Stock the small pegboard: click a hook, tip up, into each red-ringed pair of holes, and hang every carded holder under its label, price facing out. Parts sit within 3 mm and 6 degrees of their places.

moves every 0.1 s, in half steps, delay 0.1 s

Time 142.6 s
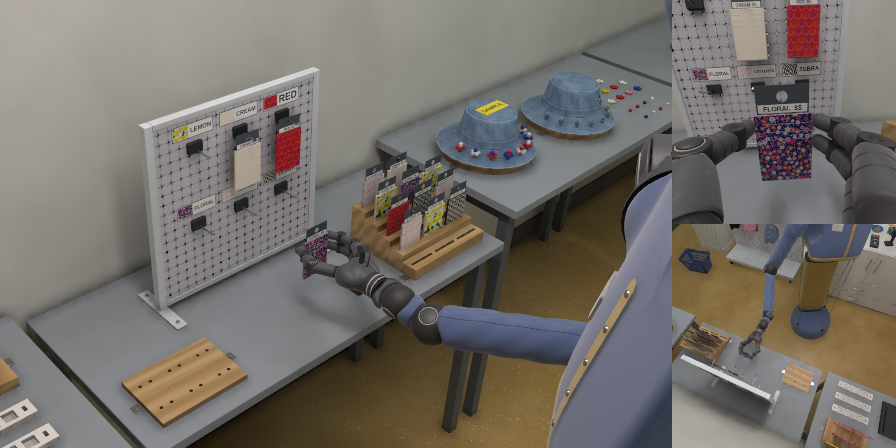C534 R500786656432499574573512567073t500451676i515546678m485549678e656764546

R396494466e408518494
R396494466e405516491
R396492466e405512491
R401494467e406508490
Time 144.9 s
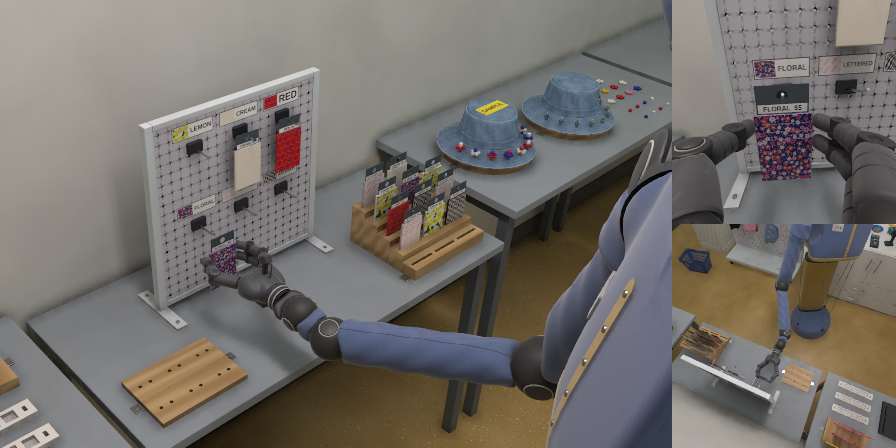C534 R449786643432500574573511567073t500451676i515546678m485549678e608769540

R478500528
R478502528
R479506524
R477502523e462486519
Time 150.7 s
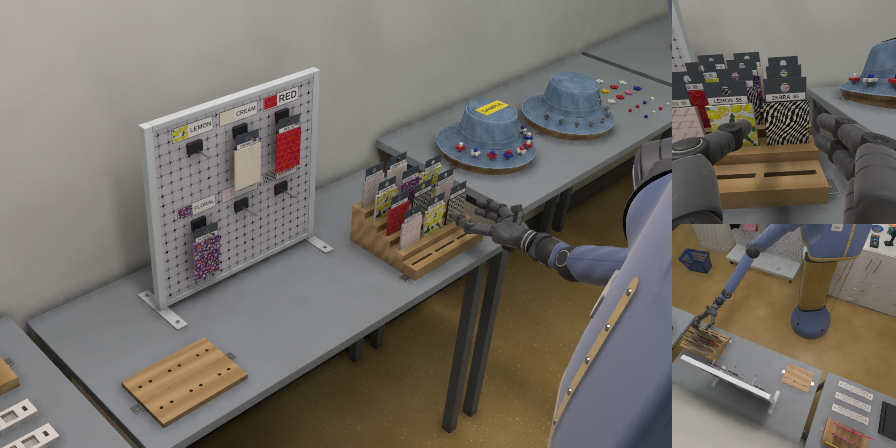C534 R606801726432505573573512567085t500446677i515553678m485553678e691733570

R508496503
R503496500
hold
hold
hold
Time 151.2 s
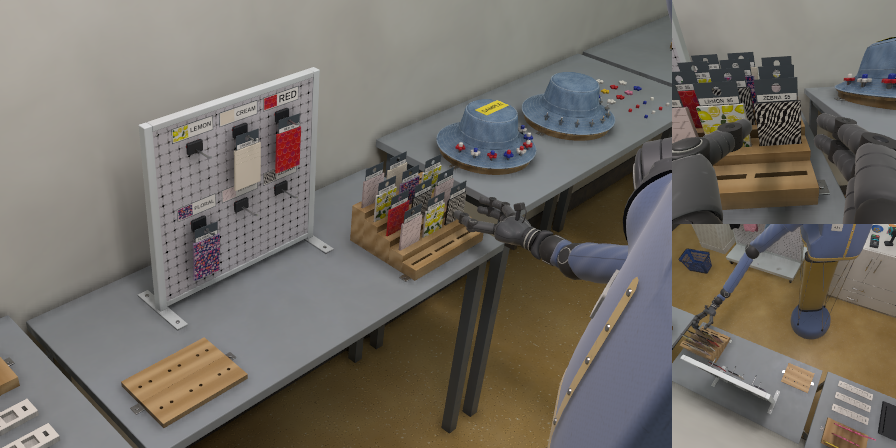C534 R607801727432505574574512567085t500446677i515553678m485553678e691733571

hold
hold
R498496496
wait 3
R493498505
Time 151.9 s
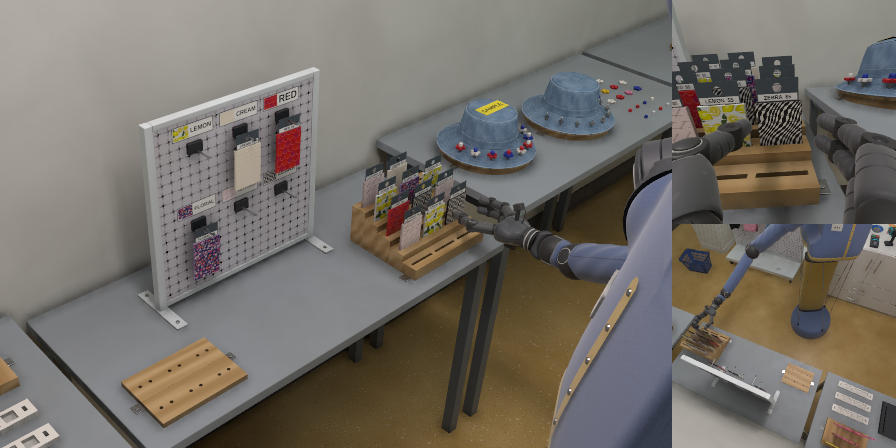C534 R607801727432505574574512567085t500446677i515553678m485553678e691733571

R487498513
R480498522
R476496524
R481496521
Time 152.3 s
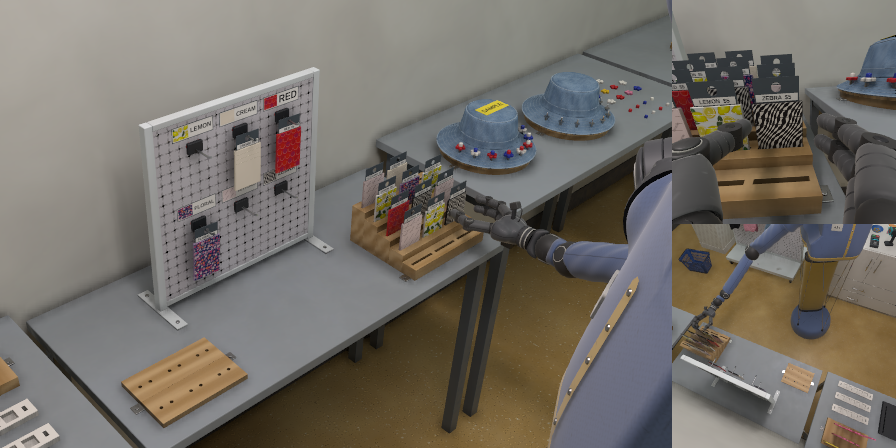C534 R603802731432505574573512567085t500446677i515553678m485553678e684734574

R488494511
R493490505
R496486505
R498484503
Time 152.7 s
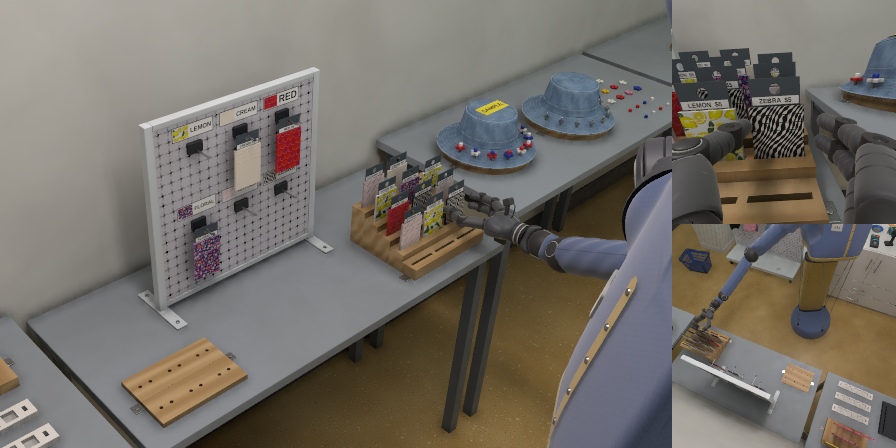C534 R601801733432505574573512567085t500445677i515553678m485553678e682734576

R496484505
R493488505
R492490504
hold
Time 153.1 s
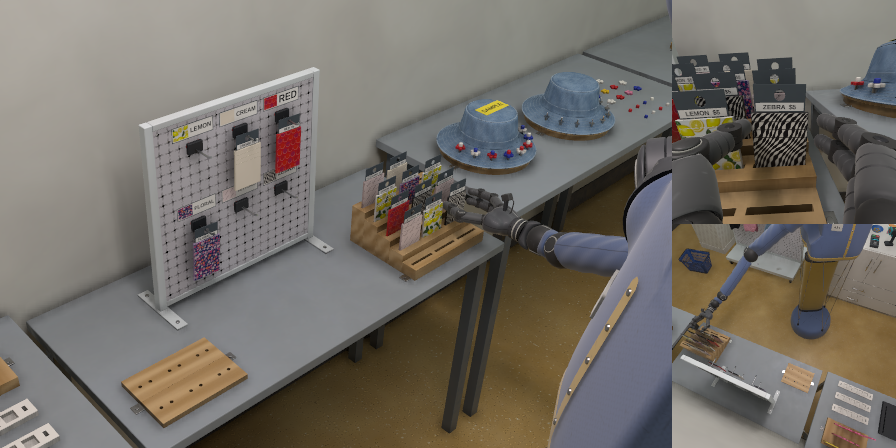C534 R600799735432505573573512567085t500445677i515553678m485553678e682733577

hold
hold
hold
Rt500504500i500496500m500496500
Rt500505500i500495500m500495500
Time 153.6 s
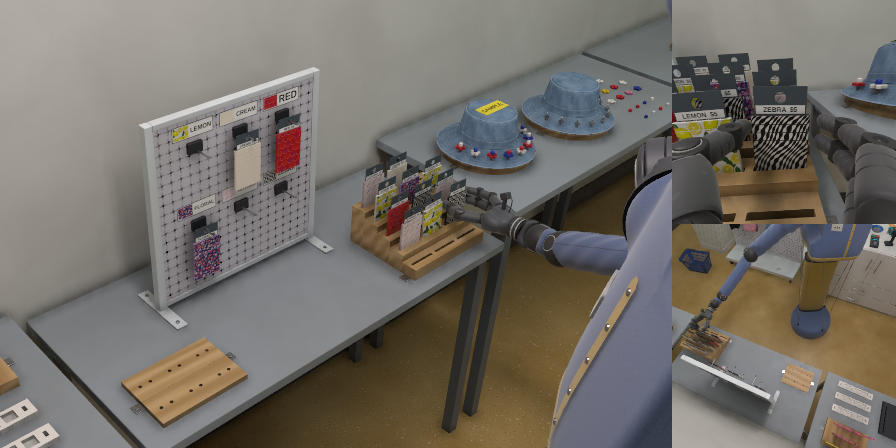C534 R599799735432505574574512567085t500446677i515553678m485553678e682733577

Rt500505500
Rt500499500i500495500m500495500
Ri500495500m500495500
Ri500495500m500495500
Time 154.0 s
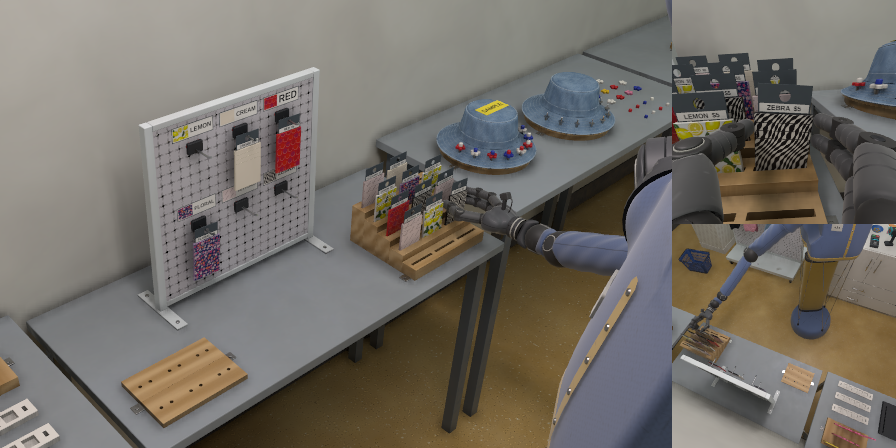C534 R599799735432505574574512567076t500449677i515547678m485547678e682733577

Ri500495500m500495500
Ri500495500m500495500
Ri500495500m500500499
Rt500502500i500499500m500499500
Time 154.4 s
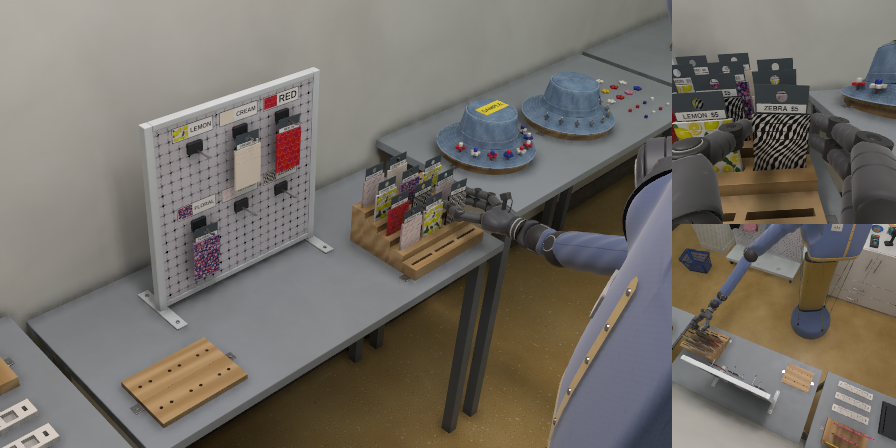C534 R599799735432505574574512567074t500446677i515543679m485543678e682733577

Rt500505500i500498500m500497500
Ri500498499
Rt500505500i500497499
Rm500496499
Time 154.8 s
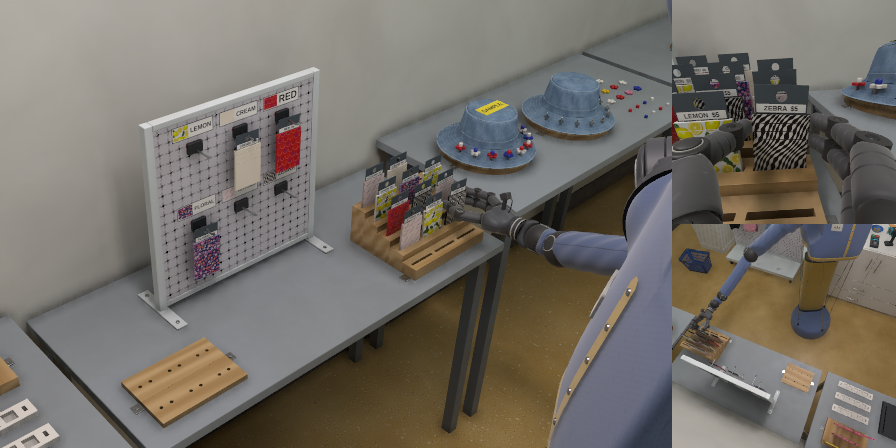C534 R599799735432505574574512567073t500448677i515542678m485544678e682733577

hold
hold
R500482497
R500464497e508484512
R501440498e525474510
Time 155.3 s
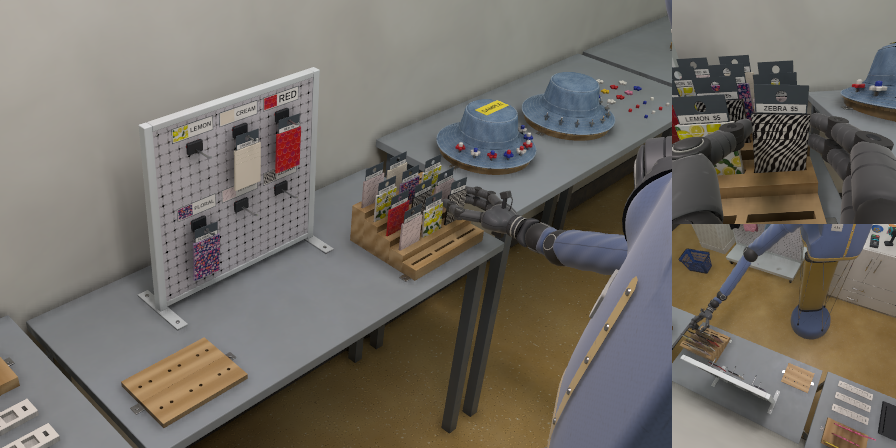C534 R599796735433505574574512567073t500448677i515542678m485543678e684731577

R500420497e531482499
R495412503e524484499
R486414512e513480513
R473430509502498501500
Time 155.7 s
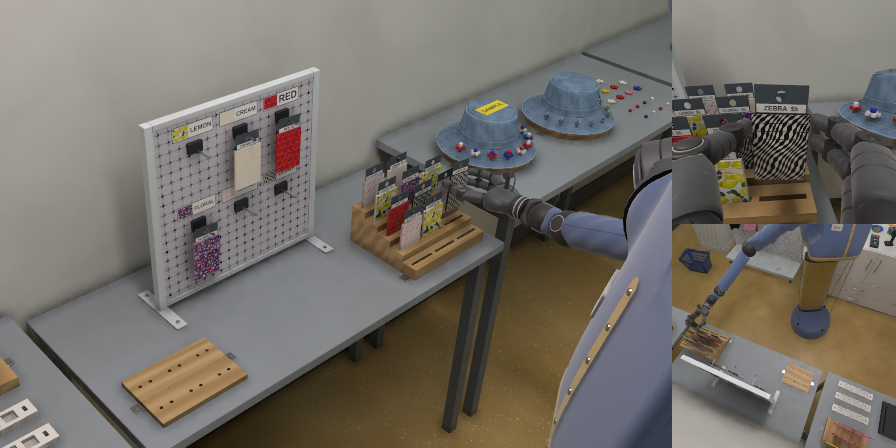C534 R598781736433505574574512566073t500448677i515542678m485543678e691728576

R462454496
R446476468
R432488441e496518482
R424494425e499524476
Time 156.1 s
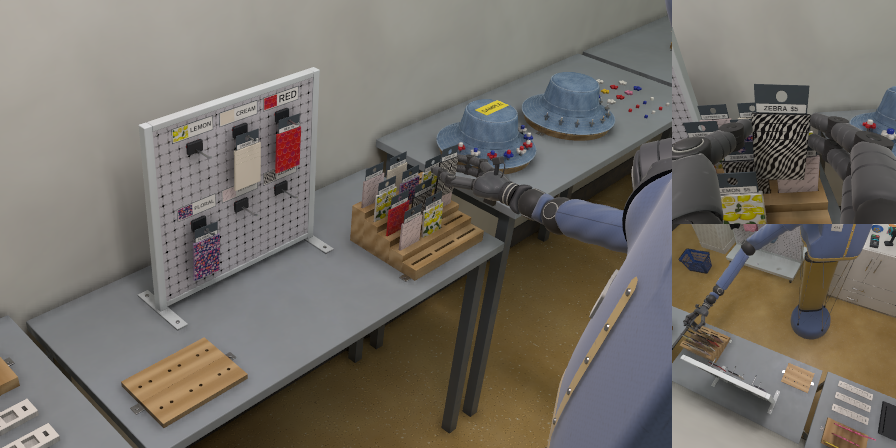C534 R586773731432505573573512567073t500448677i515542678m485543678e694727575

R421494422e494528475
R420496421e489532476
R418498420e484532475
R421498422e482530478
